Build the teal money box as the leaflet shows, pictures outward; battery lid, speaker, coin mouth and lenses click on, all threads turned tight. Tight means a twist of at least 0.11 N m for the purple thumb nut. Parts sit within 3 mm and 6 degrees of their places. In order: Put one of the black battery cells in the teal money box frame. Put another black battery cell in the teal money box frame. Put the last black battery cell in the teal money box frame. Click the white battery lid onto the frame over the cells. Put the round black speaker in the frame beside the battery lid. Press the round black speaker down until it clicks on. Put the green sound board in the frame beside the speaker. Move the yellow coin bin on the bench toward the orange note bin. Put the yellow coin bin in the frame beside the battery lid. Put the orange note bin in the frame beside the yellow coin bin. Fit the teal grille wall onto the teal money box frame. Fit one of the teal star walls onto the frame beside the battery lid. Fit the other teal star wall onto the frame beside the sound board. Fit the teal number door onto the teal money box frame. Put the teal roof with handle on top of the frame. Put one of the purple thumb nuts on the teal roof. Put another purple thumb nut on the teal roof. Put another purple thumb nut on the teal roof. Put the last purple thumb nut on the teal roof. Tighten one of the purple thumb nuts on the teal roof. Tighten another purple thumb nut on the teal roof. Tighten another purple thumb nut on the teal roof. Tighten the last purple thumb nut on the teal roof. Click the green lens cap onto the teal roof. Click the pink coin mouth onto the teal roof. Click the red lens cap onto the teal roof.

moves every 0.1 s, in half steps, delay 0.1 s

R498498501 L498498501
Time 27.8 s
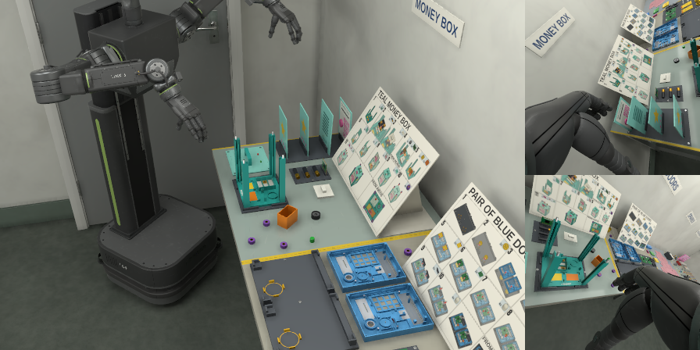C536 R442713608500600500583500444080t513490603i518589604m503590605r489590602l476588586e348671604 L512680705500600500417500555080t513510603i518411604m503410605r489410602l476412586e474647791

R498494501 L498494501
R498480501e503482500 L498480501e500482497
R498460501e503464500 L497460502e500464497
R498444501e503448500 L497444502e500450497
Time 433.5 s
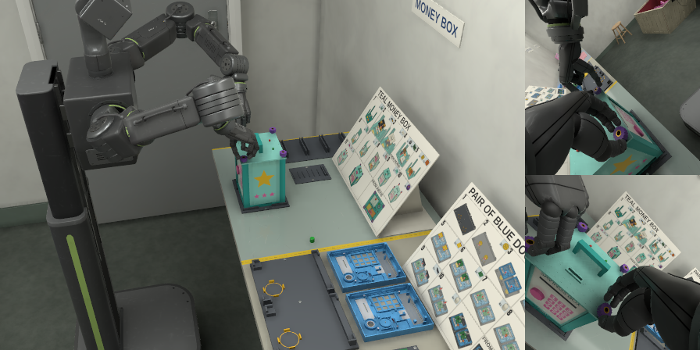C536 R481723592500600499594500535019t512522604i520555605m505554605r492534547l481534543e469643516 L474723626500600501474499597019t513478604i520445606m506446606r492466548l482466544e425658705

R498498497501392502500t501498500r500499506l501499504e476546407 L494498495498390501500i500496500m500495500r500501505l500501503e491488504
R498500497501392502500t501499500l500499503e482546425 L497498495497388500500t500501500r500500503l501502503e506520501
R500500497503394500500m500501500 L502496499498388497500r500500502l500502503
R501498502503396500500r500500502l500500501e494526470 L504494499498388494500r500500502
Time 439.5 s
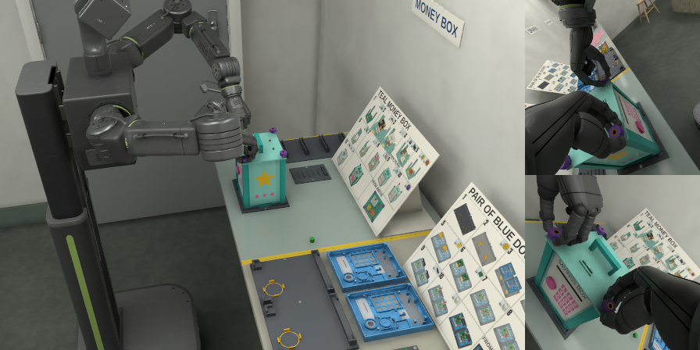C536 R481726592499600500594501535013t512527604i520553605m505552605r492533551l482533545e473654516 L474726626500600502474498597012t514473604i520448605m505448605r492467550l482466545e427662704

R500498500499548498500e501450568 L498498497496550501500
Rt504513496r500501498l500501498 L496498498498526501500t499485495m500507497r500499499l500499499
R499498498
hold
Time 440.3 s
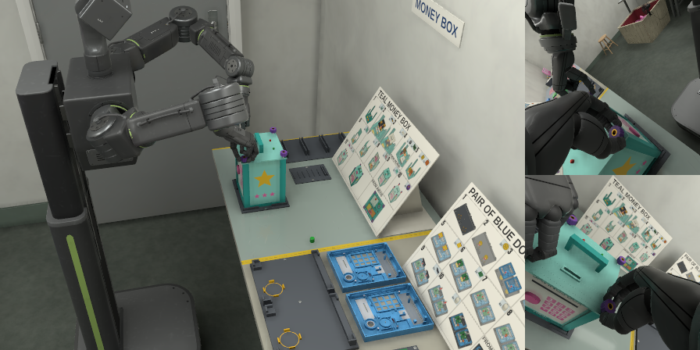C536 R481726592500600500600500508013t512526604i520552605m505552605r492534548l482535543e473647524 L474726626500600500503500600013t513474604i520449605m505448605r492465548l482465543e429666703

R499498498500498500500t500501500i500499500m500499500r500500501e496490505 L497500500500496500500t500498500i500501500m500501500r501501501
R499494498500490500500t500499500i500501500m500501500r500499501e492484499 L497496500500490500500t500501500i500499500m500499500
R498484501500476500500t500499500i500502500m500502500r500499500 L497484500500474500500t500501500i500498500m500498500
R498476501500454500500t500499500i500503500m500503500 L499478498500454500500t500502500i500498500m500498500
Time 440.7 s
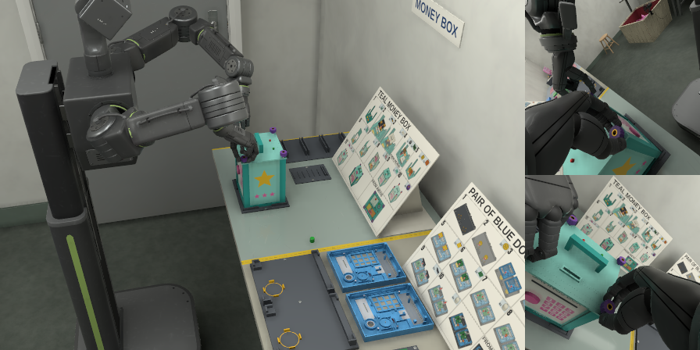C536 R481726592500600500599500511016t512524605i520553605m505552605r492534548l482535543e472645524 L474726626500600500500500600016t513476605i520447606m505447606r492466548l482465543e428665704

R499480498500428500500t500499500i500503500m500503500 L499482498502426499500t500502500i500498500m500498500
R498488497500408500500t500496499i500505500m500505500r500500502l500499502e470504416 L499488498502404499500t500505500i500494500m500494500r500500501l500501502
R498496497500396500500m500505500r500499503l500499503e473520412 L495494496500392500500l501502503e479442498
R498498497500392500500t501497500r500500506l501498504e476534417 L494496495497390500500r499500504l500502504e491484501
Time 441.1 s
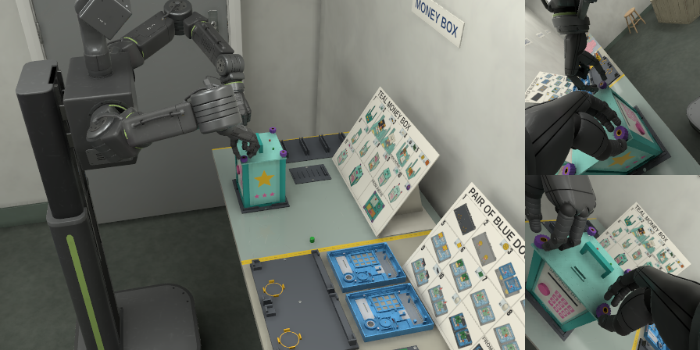C536 R481723592499600499587501550023t512521604i520557605m505557605r492534549l482534544e468645511 L474723626500600502458498591023t513479605i520443606m505443606r492466549l482466544e424656705

R499500498501392502500l501499504e480542429 L495498496497388500500e508516501
R499500498503392500500l500500503 L502496499498386497500m501500499
R501498502503392500500r500500502l500500502e496540466 L504496499499384496500r500500502l500500501
R502496503504392499500e509570474 L503496498499382496500l500500501e563488446
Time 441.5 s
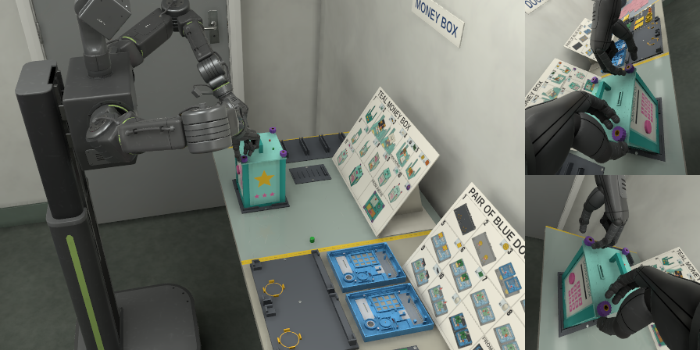C536 R481724591499600498541503591027t513519605i520559605m505559605r492534554l482533548e465651502 L473723626498600501412498548028t513481605i520440606m505440605r492466552l482467547e427658703

R501496502506388501500r500500501l500500501 L500496497499380496500r500500502l501500501e574456417
R499504498506396501500l500500501 L500504497500392497500r500500502l501500501e569434403
R497514500506416501500t500501500i500499500l500500501 L500514500502414496500t500499500i500501500r500500502l501500502e558432401
R496516501503442500500t500505500i500495500m500496500 L498518501503442498500t500495500i500506500m500504500l500500502e540446421
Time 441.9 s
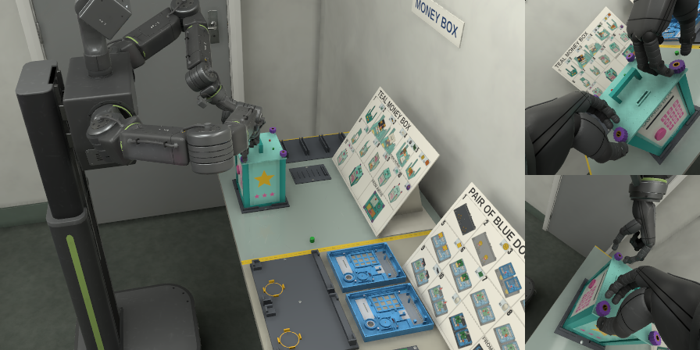C536 R481724591500600499482501598027t513519605i520559605m505559605r492534555l482533549e469663501 L473724625499600500401499486028t513481605i520440606m506441605r492466554l482467548e437650690

R495514503503466500500 L498512504502464499500e523462442
R495508503500486500500t500505500i500495500m500496500 L497506502500486500500t500495500i500506500m500504500e509474467
R496502501500500500500t500504500i499494500m500496500 L497502502500500500500t500496500i500506500m500505500
R497500500499524498500t500504500i499494500m500496500 L498500501500524500500t500496500i500506500e486484508
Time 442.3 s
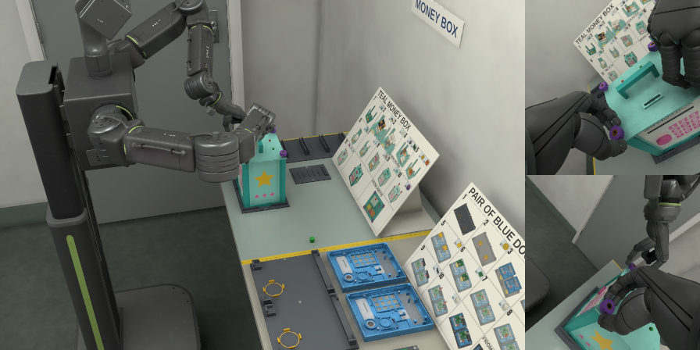C536 R481726592499600500463500593018t513524605i520554606m505555605r492534555l482533550e470666503 L474726626500600500406500466018t513476605i520446606m506445605r492466555l482467550e440644683

R499500498499548498500t499500500i499500500m500496501 L498500501500550500500t499500500i500502500m500505501e473502538
R499500498499574498500t500501499i500498499m501500500 L497500500500578500500t500496499i499503499m500501500
R497500500499594498500t501507498i499494498m500498499e481450491 L496500501500598500500t500489497i499505498m499502498r500500498l500500498
R496500501500606500500t501513496i499491497m500495497r500500498l500500498e486468490 L498498501500612500500t501483495i498508497m499504497e436536586
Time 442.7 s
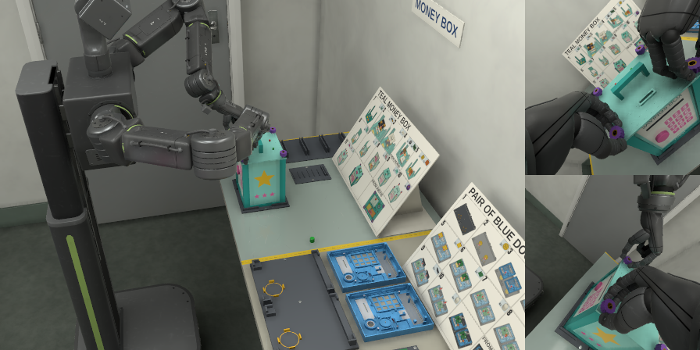C536 R481726591500600499492501600016t512525604i520554606m505554606r492534555l482533550e468660500 L474726626500600500400500496015t513476605i520448606m506448606r492466555l482467550e434645691

R496498501502610499500t502515495i498489497m499493497l501500498 L497498502500618500500t501484495m500505497r500500497l501500498e438544580
R498498501503610500500r500500497 L498498501500616500500i498510497m500506498l501499498e449548567
R500496503503608498500t503513496l501501498 L498498501497612500500r500500498e465530541
R501496502503604498500r500500498l500500498 L501498502496606498500t500487496m500507498r500500498l500500498e481534528
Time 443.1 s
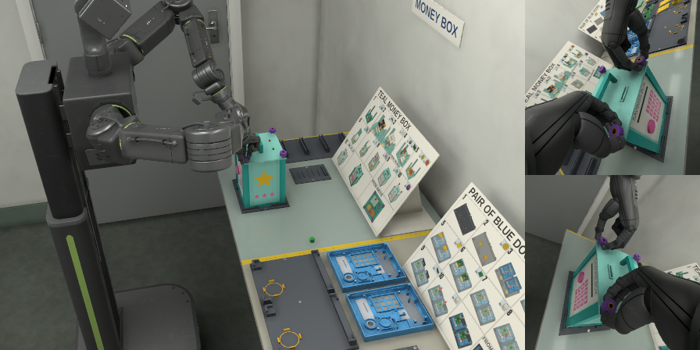C536 R481727591499600498551502586013t512527604i520552606m505553605r492534553l483533548e468659501 L473726626498600502418497558013t514473604i520447606m505447605r492466552l483467547e426651702

R501496502502602496500r500500498e534500562 L503498500496602498500i498511496r500500498l500500498e496560522
R500496503500600497500m500495498r500500498l500500498e535480581 L503496500496602498500
R500496503500596497500e528454600 L500496500496598501500t500486495r500500498l500500498
R498498501500586497500t502514495r500500498l500501498e518434602 L500498500496592501500
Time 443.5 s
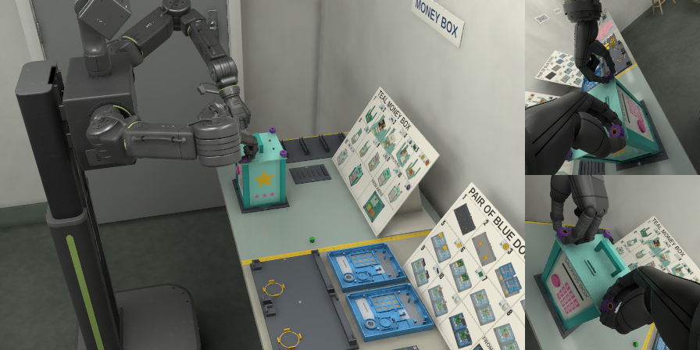C536 R481726592499600499590501544013t512527604i520552606m505552605r492534550l482533545e473657513 L474726626500600503464497593013t513473604i520448606m505448605r492466550l482466545e426660704

R500498500500564497500e506436586 L498498497496568501500
R499498498499542498500t502511497i499493498m500496499e501454558 L496498498497544500500t500489497i499507498m500504498r500500499
R499498498500518500500t501504499i500498499m500499499r500500501e494464533 Lt500496499i500502499m500501499r500499500
R499496498500502500500t501500500i500501500m500501500l500499501 L496496498500502500500t500501500i500499500m500499500r500500501l500500501
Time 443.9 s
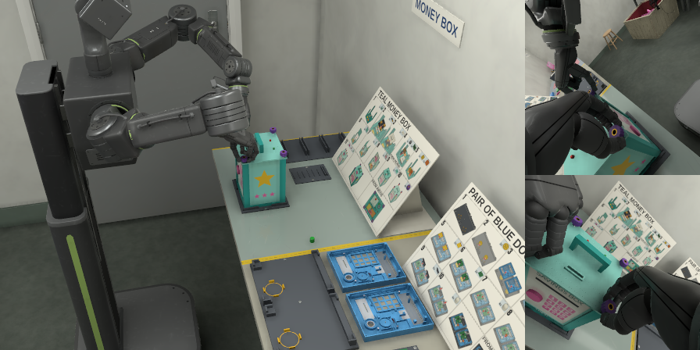C536 R481726592500600500599500510013t511526604i520551606m505552605r492534549l482534544e474648524 L474726626500600501501499600013t513474604i520449606m505447605r492466549l482467544e429666703

R499486498500482500500t501499500i500502500m500502500e483466493 L499486498500482500500i500498500m500499500r500500501
R499476498500462500500t501499500i500503500m500502500e479474466 L499476498500462500500t500501500i500498500m500498500
R499478498500436500500t501499500i500503500m500503500e477492433 L499478498500434500500t500502500i500498500m500498500
R499486498500412500500t500496500i500507500m500506500r500500501l500500501 L497486500502408499500t500506500i499494500m500495500r500500501
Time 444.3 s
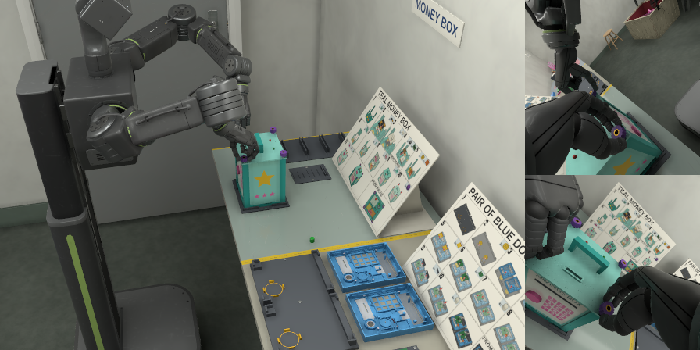C536 R481724592500600500598500522018t512523605i521554606m505554605r492533550l482533545e471644520 L474724626500600501489499599017t513476605i521446606m505446605r492466550l482467545e427662704

R498496497501398502500t501496500m500505500r500500502l500500502 L496496498500394500500i499494500r500500502l500500501e476440500
R498498497501394502500i499504500l500500503e473530412 L494498495498390501500t500504500l500500503e487478502
R498498497501392502500r500500502e479544422 L494498495497388500500m500498500r500500502e500506500
R499498498501392502500l500500502e484538443 L500496497498386497500l500500503
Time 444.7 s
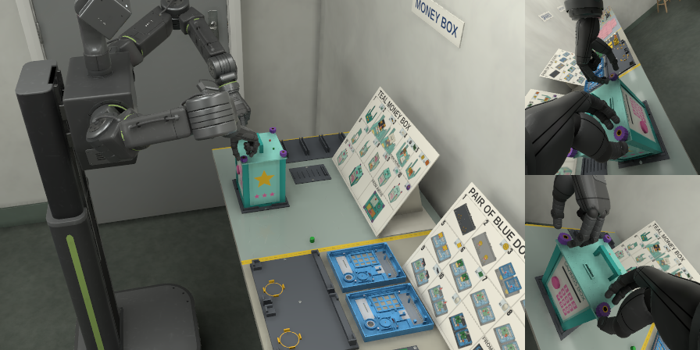C536 R481723592499600499571502571027t512519605i520560606m505559605r492533552l482533547e467648506 L473723626498600502436497577028t513481605i520440606m505441605r492466552l482467547e424656705

R500498500503392500500r500500502 L504494499498386494500i500501500r500500502l501501502
R501498502504392499500l500500501e504556475 L503494498499384496500l500500501
R502496503504390499500r499500503l501500502e517586483 L500496497499380496500r500500502l500500501e571468426
R500500503506392501500 L500502497500386497500l500500501e573438402
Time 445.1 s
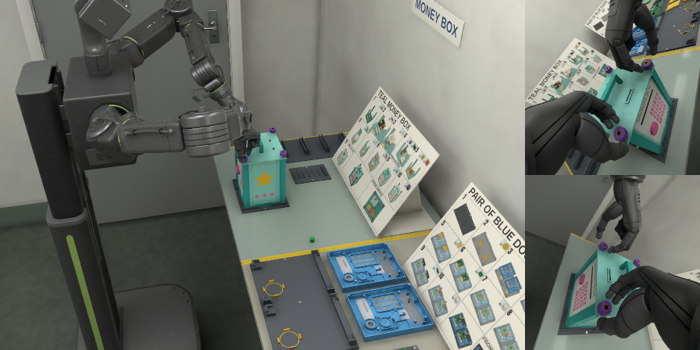C536 R481723592500600497516503599028t513519605i520560606m505559605r492533554l482533549e467656500 L473723626499600501402499522028t513481605i520441606m505440605r492466554l482467549e431656699

R497510500506408501500 L502510499500406497500r500500502e561428399
R496516501506432501500t500505500i500495500m501497501 L500516500502432499500t500495500i500506500m500504500e545438410
R496516501503460500500i500494500m501496501 L498514504502458499500m500505500e526456433
Rt500505500i500494500m500496500 L497508502t500495500i500507500e513470459
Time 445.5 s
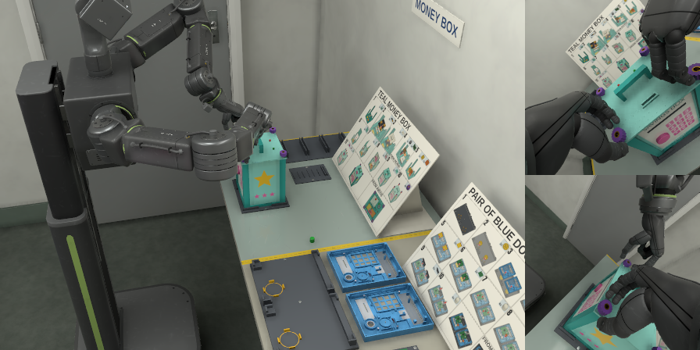C536 R481725592500600500468500595024t513521605i520558606m505558605r491533556l482533550e470666502 L474725625500600500404500471024t513479605i520443606m505442605r492466556l482467550e439645684

R496504501500498500500t500504500i500494500m500494500 L497504502502498499500t500495500i500507500m500505500e502478479
R498500501500516500500t500504500i500499500m500494500 L498502501502518499500t500496500i500506500m500505500e492484499
R497500500500540500500t500504500 L498500501500544500500i500502499m500505500
R499500498499566498500t500503499i500496499m500499499 L496500501500568500500t500497499i500504499m500501500e461512559
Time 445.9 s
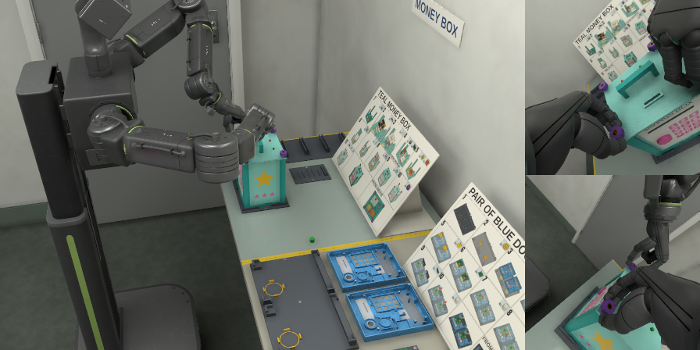C536 R481726592499600500468500595016t513525605i520554606m506553606r491533556l482533550e469665502 L474726626501600501404501472015t513476605i520449606m505447606r492466556l482467550e438642683

R497502500499590498500t501508498i499492498m499496498r500501498l500500499 L496500501498592501500t500491497i499506498m500502498r500500499l500500499
R496500501499602498500t502512496i499489497m499493496r500500497l500500498e485460489 L496500501500608500500t501485495i498509497m500505497r500500497l501500498e439544591
R496498501500608500500t502513495 L497500502500616500500t500484495i498510497m499507497e440552588
R497498502503610500500r500500498l501500498 L498500501500616500500i498511496l501500498e448556575
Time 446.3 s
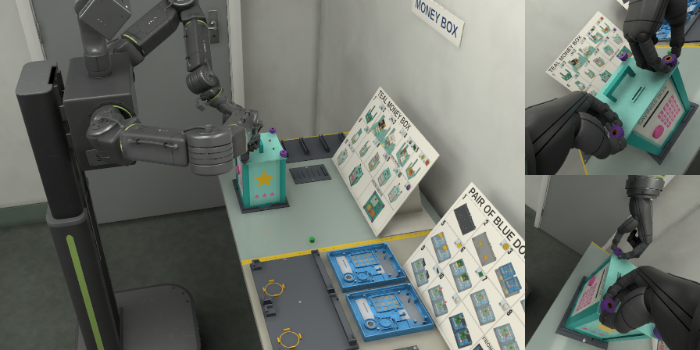C536 R481726591500600498517502598013t512527604i521553606m505552605r491534554l482533549e467659499 L473726625499600501403499523013t514474604i520449606m506447605r492466554l482467549e430647696

R498498501503610498500i498490497r500500498l501500498 L500498503497614500500t500487496r500500498l501500498e459550556
R500498503503608498500r500500498 L501498502497610500500m500507497r500500498e475540537
R501496502502608496500r500500498l500500498 L502498503496608498500r500500498l500500498e491556526
R500496503500606497500e537484581 L503498500496606498500
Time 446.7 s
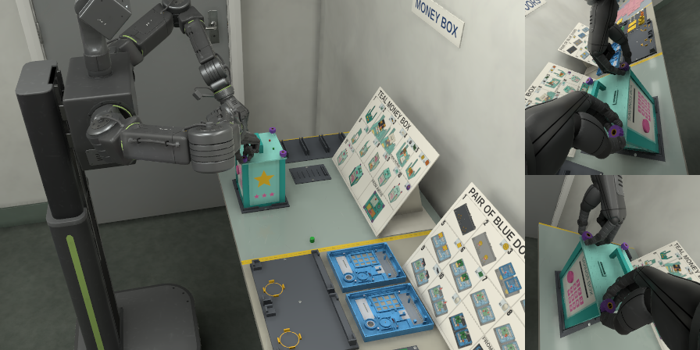C536 R481726591499600499571502570013t512527604i521552606m505552605r492533552l482533547e470660504 L473726626499600502437497577012t513473604i521450606m505447605r492467552l483467547e425655704

R500498503500600497500r500500498l500500498e532454598 L503498500494602499500r499500498l500500498
R500498503500590497500e520432606 L500496500494594499500
R498498501499568498500t503514496r500501498l500501498e509436589 L499496498496572501500
R500496500499544498500e502452562 L499498498497548500500r500499498l500499499
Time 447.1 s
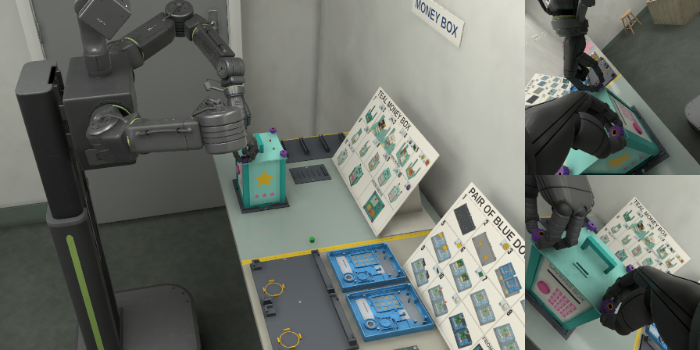C536 R481726592500600500598500522012t511526604i521551606m505551605r492533550l482533545e474652520 L474726626500600501488499599012t514474604i521450606m505448605r492467550l483467545e428664704

R499498498
R499498498500510500500
Rt505515495r500501499l500501499 L497498500500504500500
Lt499486495i498509497r500499499l500499499
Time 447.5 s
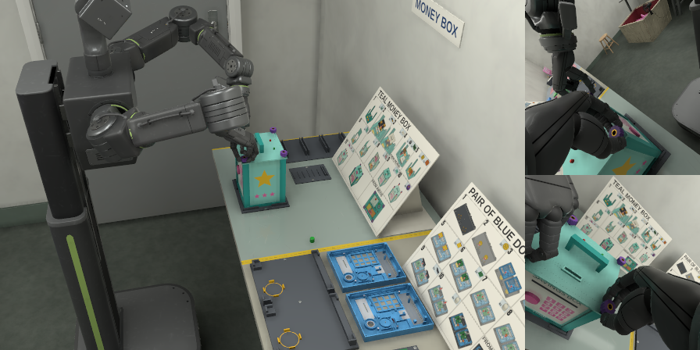C536 R481726592500600500600500508012t511526604i521551606m505551605r492534549l482534544e474649524 L474726626500600500503500600012t514474604i521450606m505448605r492466548l482466544e429666703

L499498498
hold
Rt505514496i497491497m500496498r500501499
Rt504511497i498493498m500497499 Lt500489497i498506498m500504499r500499500
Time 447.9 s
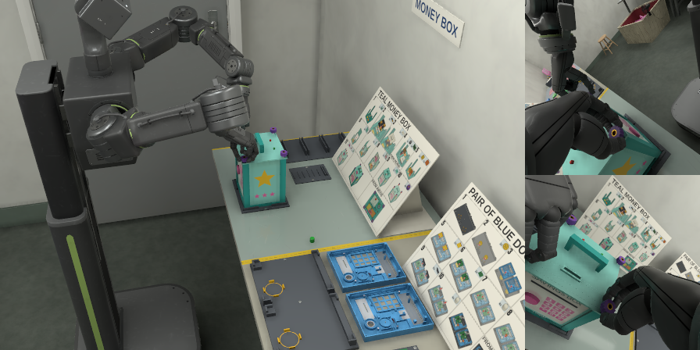C536 R481726592500600500600500508012t512526604i521551606m505551605r492535548l481535543e474649524 L474726626500600500503500600012t513474604i521450606m505448605r492465547l482465543e429666703

R497500500500498500500t501504499i499498499m500499499e497490502 L497500500500498500500t500496499i499502499m500502499
R497498500500492500500t499500500i501500500m500501500r500499501e492480503 L497498500500492500500t500501500i500499500m500499500r500501500
R497488500500478500500t499499500i501501500e483468490 L499488498500478500500t500501500i500499500m500499500r500501500
R499478498500462500500t500499500i501502500m500502500e479476466 L499478498500462500500t500502500i500499500m500498500
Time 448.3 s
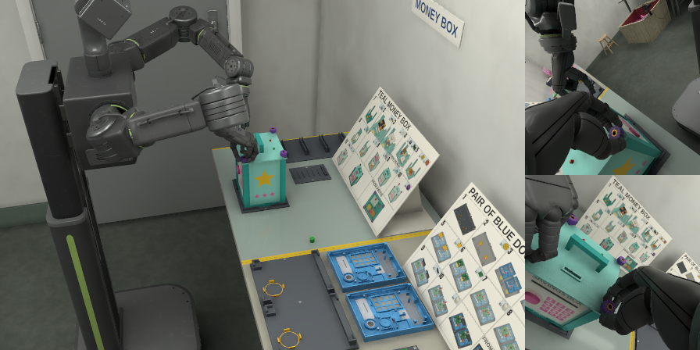C536 R481726592500600500599500510015t512524604i521552606m505552605r492535547l481535543e473646524 L473726626500600500501500600015t513476604i521449606m505446605r492465548l482465543e429665704

R499478498500436500500t500498500i500503500m500503500e477496433 L499478498500434500500t500502500i500498500m500498500
R499486498500414500500t500495499i500507499m500506500r500500501l500500501 L497486500502410499500t500505500i500494499m500494500r500500501l500500501
R498494497500398500500t501495500i499506500r500500503l500500502 L496494498500394500500t500504500i499491499m500496500l501502502e476434497
R498498497501394502500t501497500m500504501r500499503l500499503e473530412 L495498496500390500500i499494499m500497500r500501505l500501504e487474502
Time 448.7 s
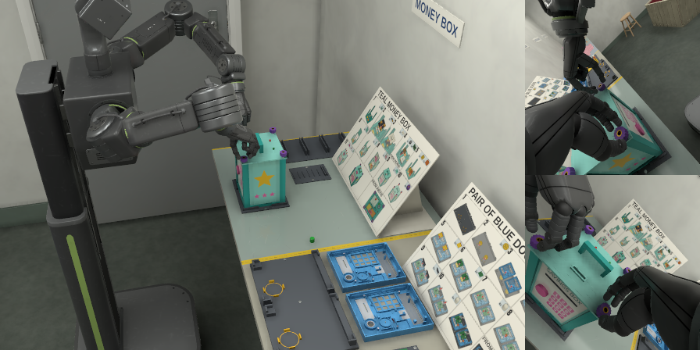C536 R481723592500600499589501546023t512521604i521557605m505556605r492535548l481535543e469646512 L474723626500600502462498593022t513479604i521445605m505443605r492465548l482465543e424656705

R498498497501392502500l501498505e475530430 L495498496497390500500i499497500l500501503e501512502
R499498498501394502500r500499504 L500496497498390497500
R501498502503398500500m501501500r500500504l500500502e489508474 L503494498497390495500i500501500l500500501
R502496503504398499500l500500501e504544478 L503494498499390496500m500499500r500500502l500500501e553496458
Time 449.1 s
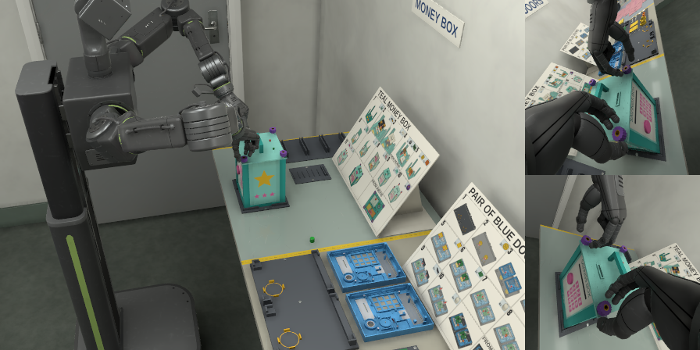C536 R480724591499600497546503589028t512519604i520560606m505559606r492534553l482533548e465648503 L473723626498600502415498553027t513481604i520440605m505441605r492466552l482467547e426658704

R502498503504394499500r500500502l500500501 L502496499499384496500e568474433
R500500500504392499500l501499502 L500500497500386497500r500500503l501501503e572444408
R497508500506406501500l500500501 L500508497500404497500e563434402
R496516501504428502500t500503500i500495500m500496500l500500501 L500516500502428499500t500497500i500502500m500503500e549438410
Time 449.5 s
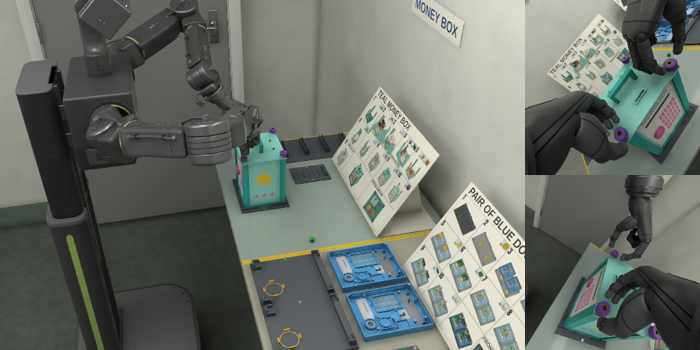C536 R481724592500600498488502599028t512519604i520560606m506560605r492534555l482533550e468660501 L474723625499600500400499492028t513481604i520441605m505440605r492467555l482467549e436651692

R494516502503454500500t500505500i500494500m500495500 L497516502502454499500t500495500i500504500m500504500e531454432
Ri500493500m500495500 L496512505502474499500m500504500e517468454
R496504501500494500500t500504500i500493500m500494500 L497506502502494499500t500496500i500504500m501504500e504476475
R497502500500510500500t500504500i500497500m500494500 L498500501500512500500t500496500i500504500m501504500e492482496
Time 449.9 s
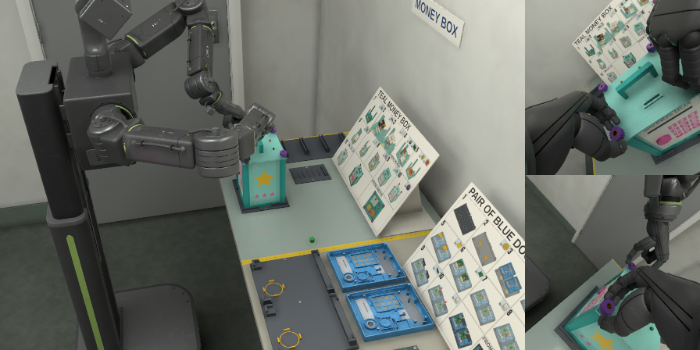C536 R481726592500600500463500593019t513523604i520554606m506555605r492533555l482533550e470664503 L474726626500600500406500466020t513477604i520444605m505444605r492467556l483468550e440644683

R499500498500536500500i499499499m500494500 L497500500501538502500i500504500m500504500
R499500498499562498500t500502500i499495499m500498499 L497498500501564502500t500501500i500504500m500505500
R499500498499584498500t501507498i498492498m499496497r500500499l500500499 L498500501500586500500i500504500m500499500
R497500500499598498500t502512496i498489497m499493496r500500497l501500498e483450493 L498498501500602500500t500494498i499501499m500501499r500500499e441530583
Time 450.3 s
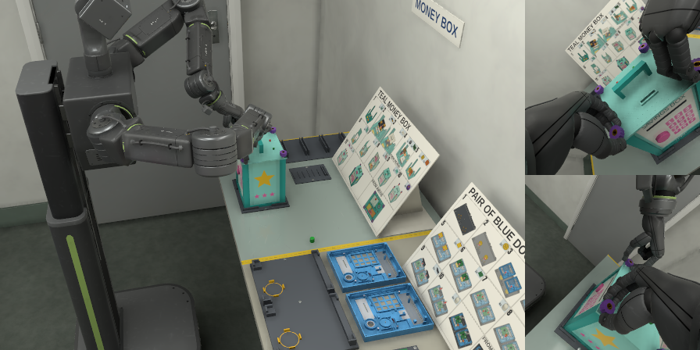C536 R481726592500600499485501599015t512525605i520553606m506552606r492533555l482533550e468659501 L474726626500600501401500489016t513476605i520448605m505448605r492467556l483468550e435644688

R496500501500606500500t502513495i498489496e489474495 L497498502498610501500t500487497i499503499m500503499r500500498l500500498e438542585
R496498501502608499500l501500498 L497498500498614501500t501482495i499506498m499507497r500500497e445548575
R498498501503606498500t502512496r500500498l500500498 L499498498497612500500t500485495i499508497e457540554
R500496500505604497500r500500498 L500498500496606498500t500487496i499510497m500508497r500500497l501500498e473524531
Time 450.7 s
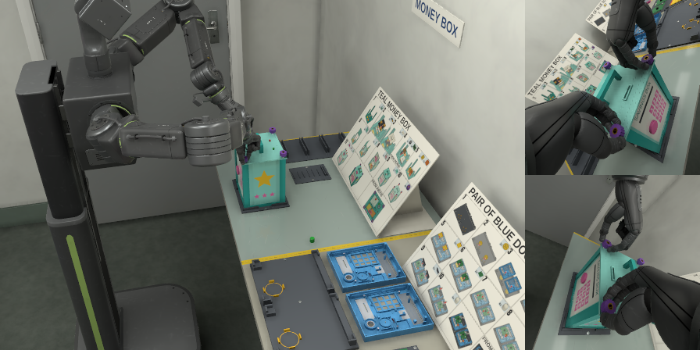C536 R481727592499600498543503590013t511526604i520551606m505552605r492533553l483533548e467656501 L473726626498600502413497549013t513473604i520446606m505447605r492467554l482468548e426650701

R500496500503600498500i498491497r500500498l500500498 L502498499496602498500e488540525
R498496501503600498500e531496566 L502498499496600498500r500500498l501500498e502568523
R498498501500598497500r500500498l500501498e531468590 L502496499496600498500i498508498r500500498l500500498
R498498501499592498500e522440604 L499498498496598498500
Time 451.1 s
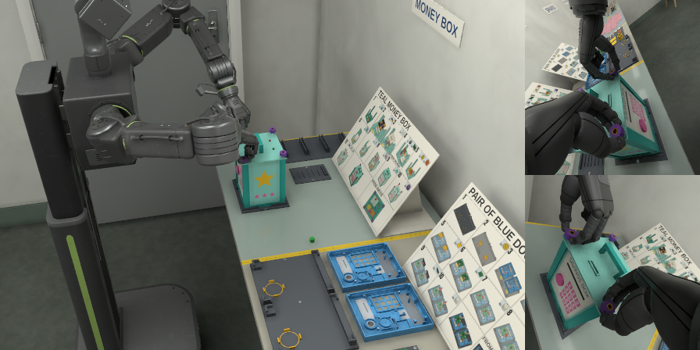C536 R481726592499600500585501552013t512525604i520551605m505551605r492533550l482533546e472656510 L474726626499600502455498589013t513473604i521447605m506448605r492467551l483468546e425659704

R498498501499580498500e512430604 L497496500496584501500r499500498l500500498
R500496500499558498500t503513496r500501498l500501498e501440582 L496498498497562500500
R499496498499534498500t502508498i499495499m500497499r500501499l500500499e496458554 L496498498497536500500t500492497i499505498m500504498r500500499
R499498498500514500500t501502500i500499500m500499500r500500501l500500501e493470529 L498498497500514500500t500499500i500501500m500501500r500500501l500500501
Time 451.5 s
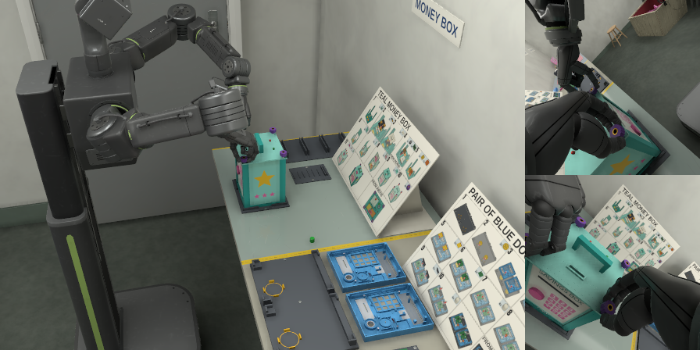C536 R481726592500600500599500513013t511525604i520550605m505551605r492534548l482535544e473647524 L474726626500600500498500600013t513473604i520447605m506448605r492467549l483468544e429666703

R499494498500496500500t501500500i500501500m500501500r500499501l500500501 L496494498500496500500t500501500i500499500m500499500
R499484498500476500500t501499500i500502500m500502500l500500501 L497482500502478499500t501501500i500498500m500498500r500500501
R497476500500454500500t501499500i500503500m500503500e480484453 L497476500502454499500t501501500i500497500m500498500
R496480498500428500500t500499500i500503500m500503500e475492430 L499482498502426499500t500502500i500497500m500498500
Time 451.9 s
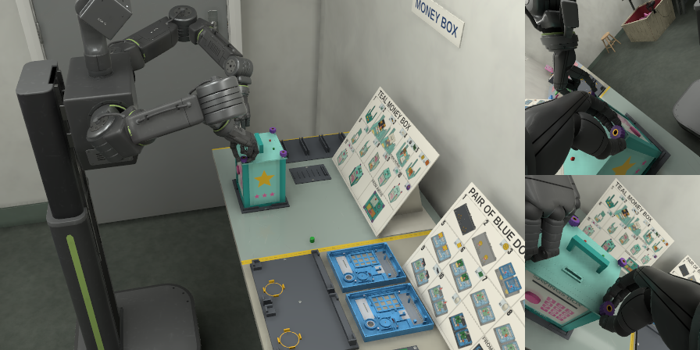C536 R481725592500600500599500517017t511522604i520552606m505552605r492533549l482534545e471643522 L474725626500600501495499600017t513476605i520446605m506446606r492467550l482468545e427663704

R496490498500408500500t500496500i500507500m500506500r500500502l500500501e474508413 L498490497500402500500t500505500i500495500m500495500r500500501l500500501
R498496497501396502500t501496500l500500502e477534404 L495496496500392500500r500500502l500500503e479444498
R498498497501392502500t501498500m500504500r500500504l501499504e480554404 L494496495498390501500e491490504
R500498497501394502500m500502500l501498503 L497496495497390500500t500502500r500500502e505520504
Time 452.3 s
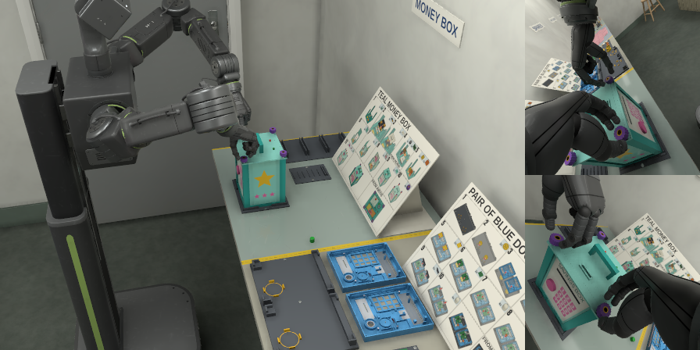C536 R481723592499600499578502563026t512519604i520558606m505558605r492533551l482534546e467647508 L473724626499600502444497583026t513480605i520441605m506441606r492467552l482468547e424655705

R500500500503396500500l500500501e484516460 L502496499498390497500r500500502l500500501
R501498502503400500500r500500502l500500501e493520473 L503496500498390494500l500500501
R502496503504398499500l500500502e507560475 L503496500499388496500l500500501e557494453
R501496502504392499500r499501502 L500496497499384496500r500500501e571464424
